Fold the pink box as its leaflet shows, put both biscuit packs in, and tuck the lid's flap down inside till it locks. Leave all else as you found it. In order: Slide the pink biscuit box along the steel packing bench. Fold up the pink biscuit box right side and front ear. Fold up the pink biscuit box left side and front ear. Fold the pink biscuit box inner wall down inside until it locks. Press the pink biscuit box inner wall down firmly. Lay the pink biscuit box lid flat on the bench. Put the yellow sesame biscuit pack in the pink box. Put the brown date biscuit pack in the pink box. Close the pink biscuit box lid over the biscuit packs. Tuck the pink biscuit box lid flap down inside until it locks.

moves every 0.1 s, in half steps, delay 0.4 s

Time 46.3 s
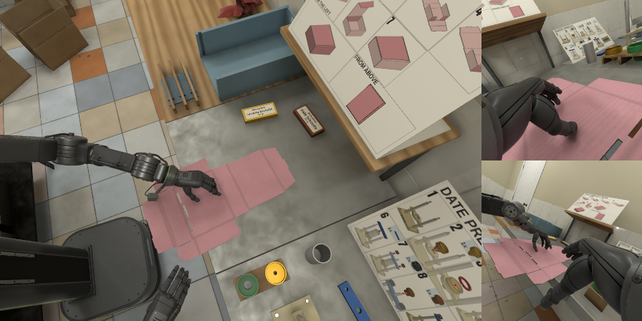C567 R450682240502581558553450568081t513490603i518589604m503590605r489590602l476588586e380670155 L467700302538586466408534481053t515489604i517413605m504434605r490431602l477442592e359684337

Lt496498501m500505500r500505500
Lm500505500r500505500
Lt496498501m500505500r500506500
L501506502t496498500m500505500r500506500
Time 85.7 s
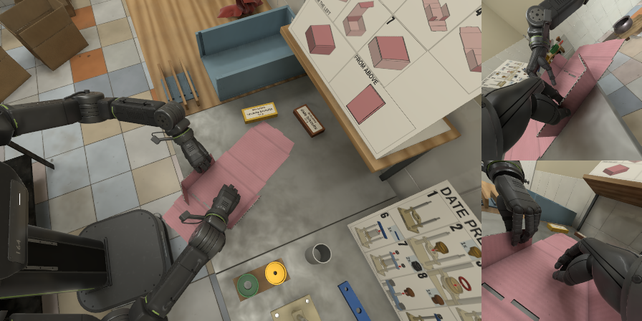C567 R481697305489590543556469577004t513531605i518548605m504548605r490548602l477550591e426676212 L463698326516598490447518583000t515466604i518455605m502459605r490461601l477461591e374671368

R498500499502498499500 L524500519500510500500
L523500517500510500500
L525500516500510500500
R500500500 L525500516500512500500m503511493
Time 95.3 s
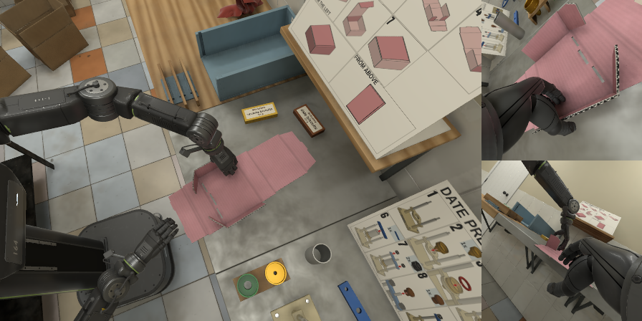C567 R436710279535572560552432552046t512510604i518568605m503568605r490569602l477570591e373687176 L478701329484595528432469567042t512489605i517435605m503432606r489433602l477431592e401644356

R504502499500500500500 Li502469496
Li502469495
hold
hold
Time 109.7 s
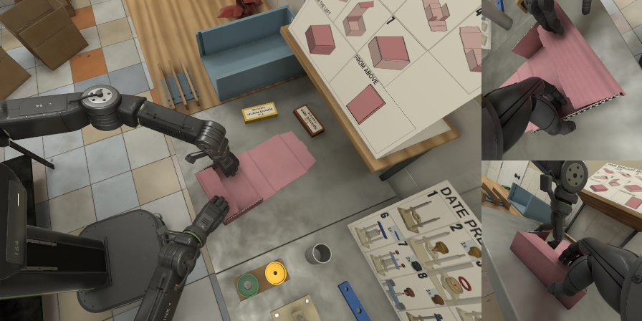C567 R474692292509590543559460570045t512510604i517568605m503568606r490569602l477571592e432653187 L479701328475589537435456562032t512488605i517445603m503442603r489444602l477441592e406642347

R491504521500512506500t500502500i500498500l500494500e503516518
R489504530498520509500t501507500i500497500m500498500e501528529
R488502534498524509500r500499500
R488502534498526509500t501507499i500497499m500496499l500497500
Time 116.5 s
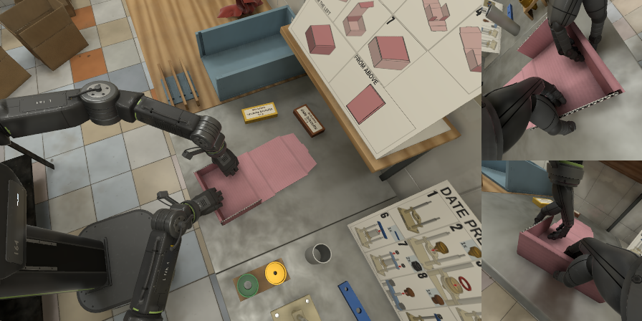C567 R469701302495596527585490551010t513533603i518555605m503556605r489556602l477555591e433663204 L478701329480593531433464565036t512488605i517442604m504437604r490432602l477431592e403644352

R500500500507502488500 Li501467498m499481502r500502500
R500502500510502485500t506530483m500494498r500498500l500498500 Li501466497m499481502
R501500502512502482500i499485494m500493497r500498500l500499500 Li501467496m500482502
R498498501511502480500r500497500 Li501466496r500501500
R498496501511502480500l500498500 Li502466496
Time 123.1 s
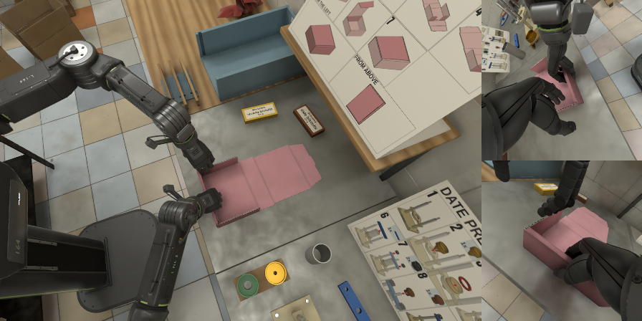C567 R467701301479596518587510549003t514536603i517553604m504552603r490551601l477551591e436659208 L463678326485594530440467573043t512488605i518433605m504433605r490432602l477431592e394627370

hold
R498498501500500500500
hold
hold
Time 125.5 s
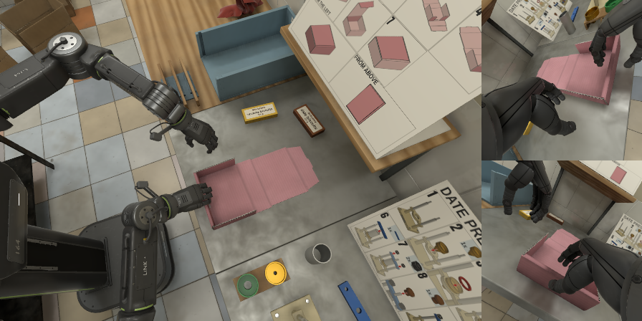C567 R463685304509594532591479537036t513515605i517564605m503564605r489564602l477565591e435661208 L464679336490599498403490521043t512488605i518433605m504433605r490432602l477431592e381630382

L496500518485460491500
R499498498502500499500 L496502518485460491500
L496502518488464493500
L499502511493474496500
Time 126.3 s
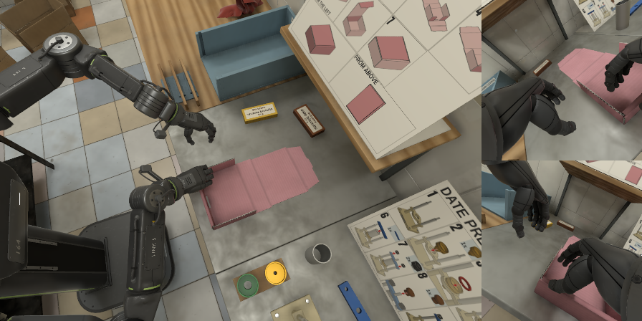C567 R463684315501593538590483540036t513515605i517564605m503564605r489564602l477565591e436661214 L465680343504598481403500475043t512488605i518433605m504433605r490432602l477431592e375634386

hold
hold
hold
R497500497 L497498497
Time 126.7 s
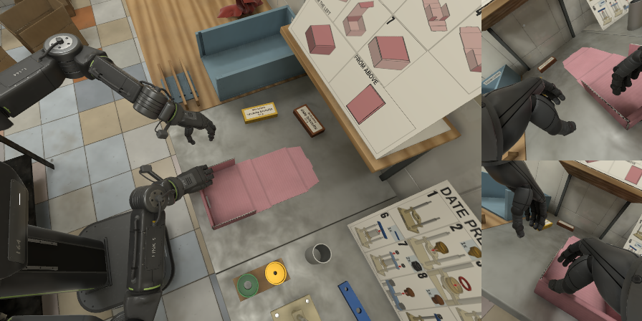C567 R463684315501593538590483540036t513515605i517564605m503564605r489564602l477565591e436661214 L465680343505598480404500472043t512488605i518433605m504433605r490432602l477431592e375634386

hold
hold
L498498499
R499498498
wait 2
R499492498e500492500 L498492499e502488499
R498478499e500478500 L498478499e502474499
R498460499e500460500 L498458499e502456499
R498442499e501448502 L498442499e502446499
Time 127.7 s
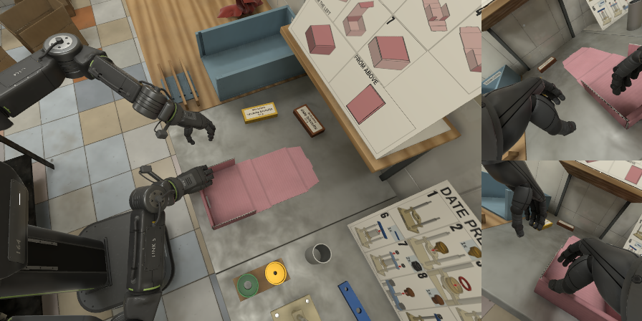C567 R463684315501593538590483540036t513515605i517564605m503564605r489564602l477565591e436661214 L464680343505598480404500472043t512488605i518433605m504433605r490432602l477431592e375634386

R498432499e502440501 L498432499e504440499
R498436499e502442501 L499436498e504442499
R499442498e502446501 L499442498e504446499
R499456498e498454501 L499454498e503454497
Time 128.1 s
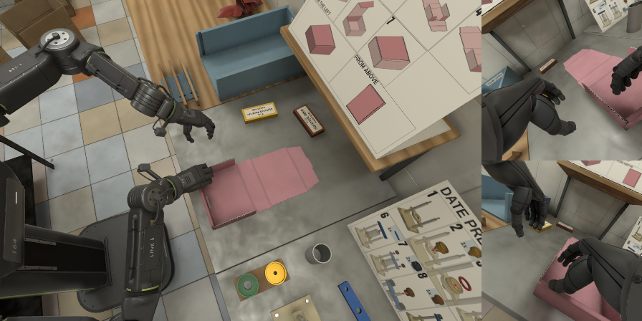C567 R463680315501593538590483540036t513515605i517564605m503564605r489564602l477565591e436658214 L464676343506598480404500472043t512488605i518433605m504433605r490432602l477431592e375631386

R499472498e496464499 Le501466498
hold
hold
L498498499
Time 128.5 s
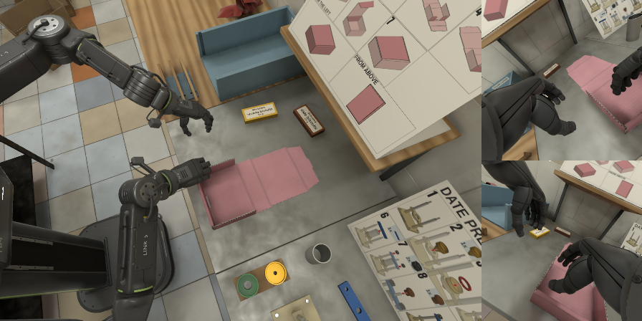C567 R463669315501593538590483540036t513515605i517564605m503564605r489564602l477565591e437646214 L465664343506598480404500472043t512488605i518433605m504433605r490432602l477431592e375619386

hold
hold
R498496499
B502499500
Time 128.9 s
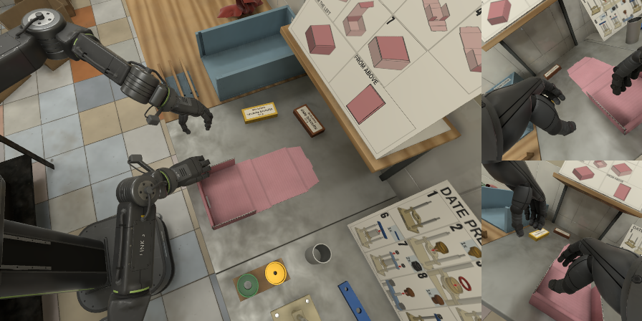C567 R463668315501593538590483540036t513515605i517564605m503564605r489564602l477565591e436644214 L464663343505598480404500472043t512488605i518433605m504433605r490432602l477431592e375617386

B508497499
B518495497
B529492495
B538488494
B545486493
B550484492
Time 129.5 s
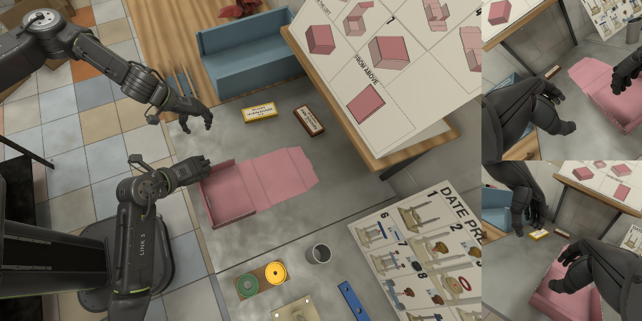C567 R464667315501593538590482540036t513515605i517564605m503564605r489564602l477565591e437644214 L465663343506598480404500472043t512488605i518433605m504433605r490432602l477431592e376616386

B553483491
B554483492
B552484492
B548485492
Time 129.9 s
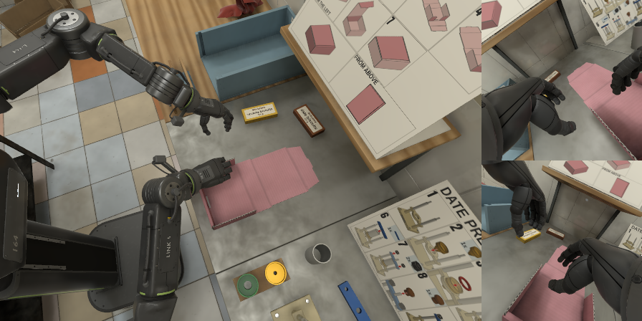C567 R480668314502593538591483539036t513515605i517564605m503564605r489564602l477565591e452644213 L482663341505598480404500473043t512488605i518433605m504433605r490432602l477431592e394617385

B542487493
B535489495
B526492496
B515495497
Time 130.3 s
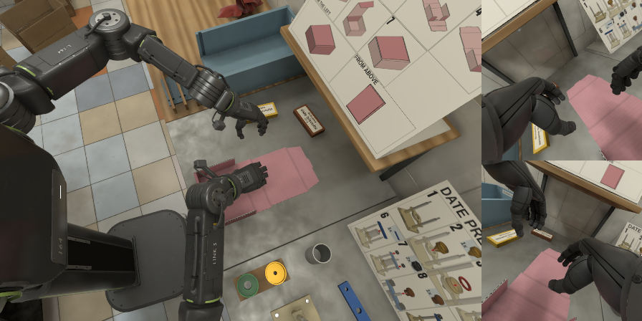C567 R504668310502593538591483537036t513515605i517564605m503564605r489564602l477565591e473644210 L507663338505598480403500476043t512488605i518433605m504433605r490432602l477431592e419616384

hold
hold
hold
hold
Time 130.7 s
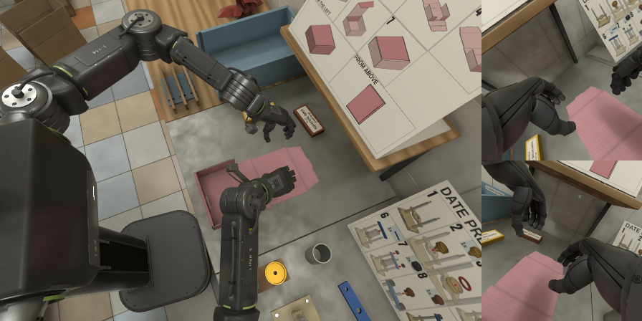C567 R521668307503593538592483535036t513515605i517564605m503564605r489564602l477565591e488644208 L524663335504598480403499477043t512488605i518433605m504433605r490432602l477431592e436616383

hold
hold
hold
hold
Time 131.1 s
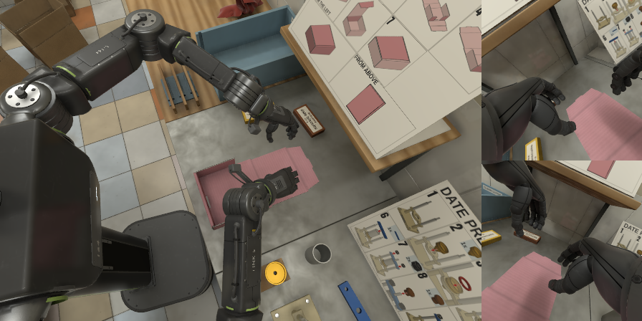C567 R521667307503593538592482535036t513515605i517564605m503564605r489564602l477565591e489644208 L524662335505598480403500477043t512488605i518433605m504433605r490432602l477431592e438616383

hold
hold
hold
hold
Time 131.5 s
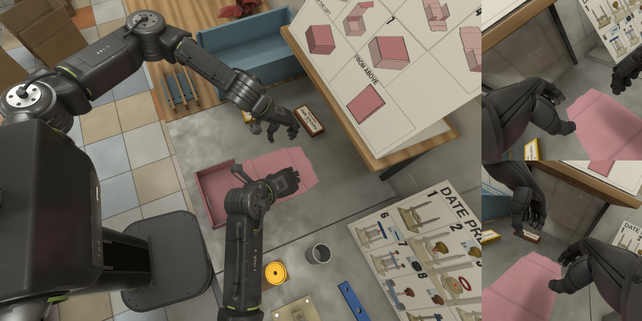C567 R522668307503593538592483535036t513515605i517564605m503564605r489564602l477565591e489644208 L525663335504598480403500478043t512488605i518433605m504433605r490432602l477431592e438616383

R462512487503498503500 L531524500501492498500t500503500i500498500m500498500r500498500l500497500
R424526477506496507500 L563548504501484496500t500506500i500494500m500494500r500494500l500495500
R394540468507494511500 L590570503500478494500
R385542464507494513500e463538454 L592572505502476493500
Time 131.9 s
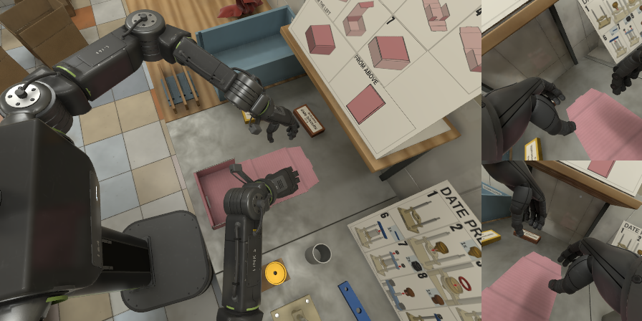C567 R522667307503593538592483535036t513515605i517564605m503564605r489564602l477565591e489644208 L525663335504598480403500477043t512488605i518433605m504433605r490432602l477431592e438616383

R383544465507494513500e461536454 L566554501r500499500l500498500
R381544465507494513500e459536455
R382544467507494513500e453538456 L508508500501496496500
R382544467507494513500e451536457
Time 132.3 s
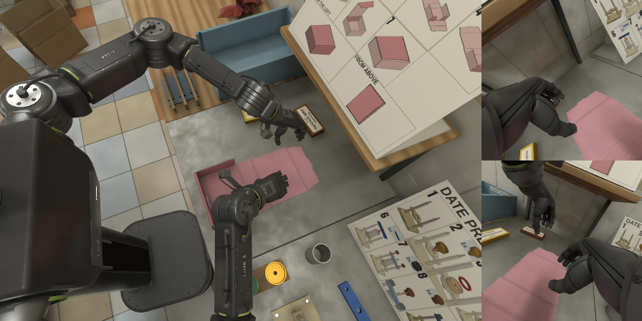C567 R512671305500592540592484536036t513515605i517564605m503564605r489564602l477565591e486648203 L533669335507598480404501471052t512493605i518428605m503428605r490427602l477426592e444620378

R386544468507494513500
R393546470507494513500
R415550475504494509500
R435554482504496507500
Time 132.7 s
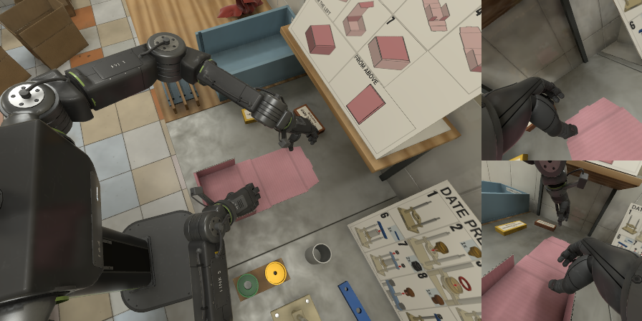C567 R493678299493590544592489538036t513515605i517564605m503564605r489564602l477565591e479654196 L542676336510598482407503464055t512494605i518427605m503427605r490426602l476424592e449624372

R464558489
R482560494
R493544498
hold
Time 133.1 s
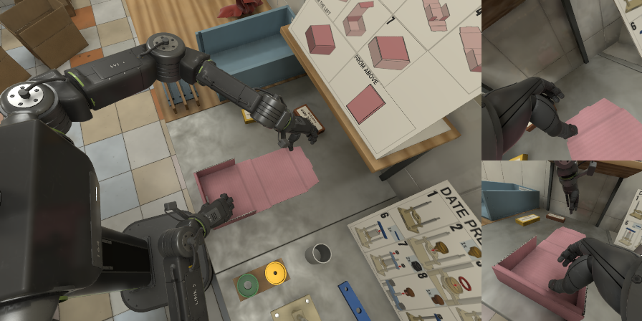C567 R474687294485587547591493541036t513515605i517564605m503564605r489564602l477565591e468661188 L542676336511598482407504464055t512494605i518427605m503427605r490426602l476424592e449624372

hold
hold
hold
Rt500506500i500495500m500495500r500495500l500494500
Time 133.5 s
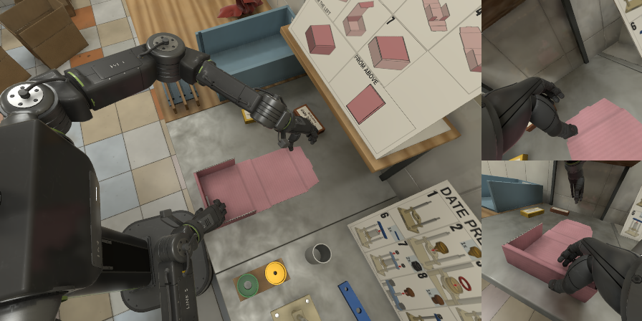C567 R471695293484586548591494542036t513515605i517564605m503564605r489564602l477565591e464663186 L542676336511598482407504464055t512494605i518427605m503427605r490426602l476424592e449624372

hold
Rt500506500i500495500m500494500l500494500
Rt500506500i500494500m500494500r500495500l500495500
Rt500505500i500495500m500494500r500495500l500495500
Rt500505500i500494500m500494500l500495500
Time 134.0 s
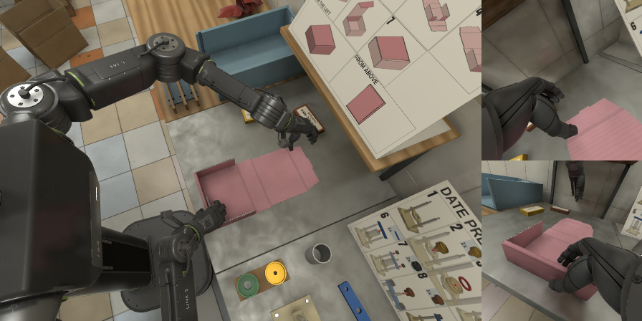C567 R471696293484586548591494541031t513518605i517562605m503562606r489562602l477563592e464663186 L542676336511598482407504464055t512494605i518427605m503427605r490426602l476424592e449624372

Rt500506500i500494500m500494500r500495500l500495500
Rt500506500i500494500m500494500r500495500l500495500
Rt500506500i500494500m500494500r500495500l500495500
Rt500506500i500494500m500494500r500495500l500495500
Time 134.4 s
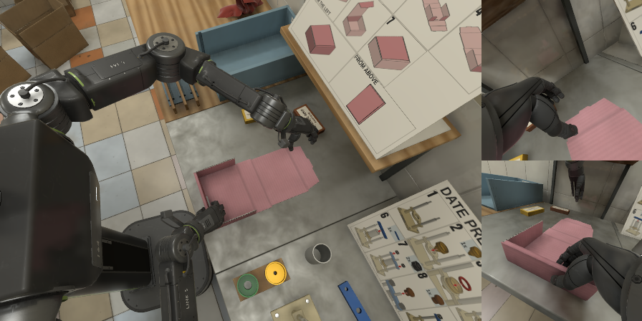C567 R471696293484586548591494541018t513524605i517555606m503554606r489556602l477556592e464663186 L542676336511598482407504464055t512494605i518427605m503427605r490426602l476424592e449624372

Rt500508497i500496498m500498498r500493500l500494500
Rt502522490i499489495m500495496r500493500
Rt504533481i499483491m501491494
Rt505535479i499481491m501490495r501494498
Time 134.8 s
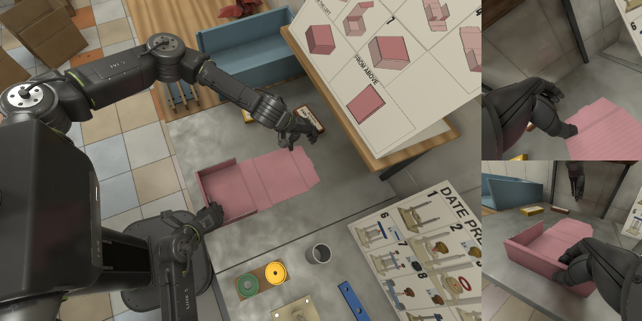C567 R471696293484586548591494541007t513529605i517549606m503548606r489550602l477550592e464663186 L542676336511598482407504464055t512494605i518427605m503427605r490426602l476424592e449624372

Rt504534480r502493497l500499500
Rt504533481
R498500499499500498500
R496498499503500495500
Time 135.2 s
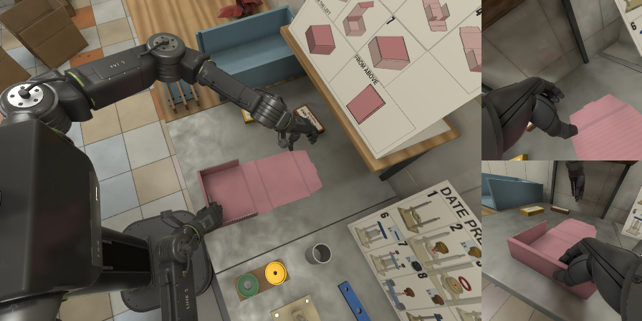C567 R471696293484586548591494542004t513532604i517549605m504548605r488546603l477545592e464663186 L542676336511598482407504464055t512494605i518427605m503427605r490426602l476424592e449624372

R491500496505500486500e492502494
R486500495510500477500
R483500492512500468500
R481500492515500463500
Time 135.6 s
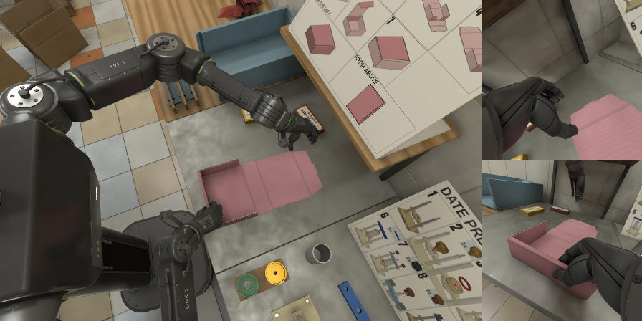C567 R471696293484587547591494542003t514532604i518548605m504547605r490545603l477545592e464663186 L542676336511598482407504464055t512494605i518427605m503427605r490426602l476424592e449624372

R480500493515500461500t501532481i499479490
R480502493515500461500
R484500494512500468500i499477489r500497498
R489500497509500479500t499530482i500476488
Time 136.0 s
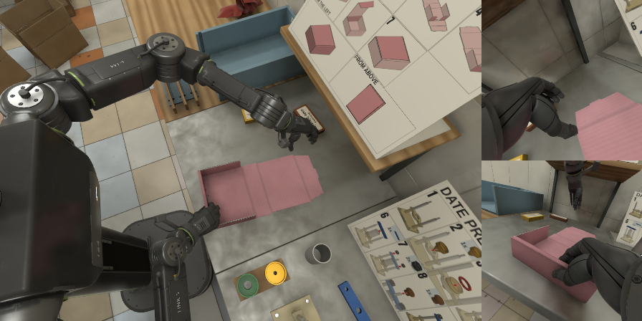C567 R469696292498585553588476541003t516533604i517550606m504547605r490543602l477544592e459665184 L542676336511598482407504464055t512494605i518427605m503427605r490426602l476424592e449624372

hold
hold
Rt498529483
hold
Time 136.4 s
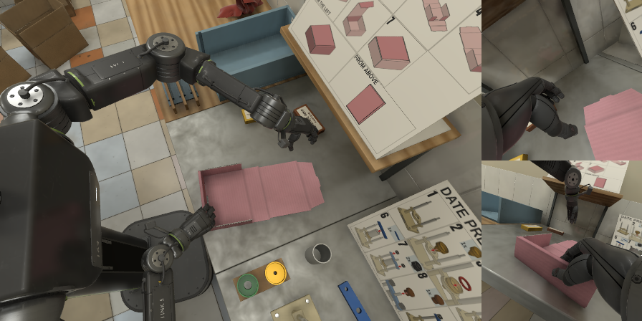C567 R467696291513580559582459539002t517534603i517551606m504547605r490542601l477544592e452668181 L542676336511598482407504464055t512494605i518427605m503427605r490426602l476424592e449624372

R498498499500498500500
R499498498500490500500t497529484i500475488
R499498498500482500500
R501498498500474500500
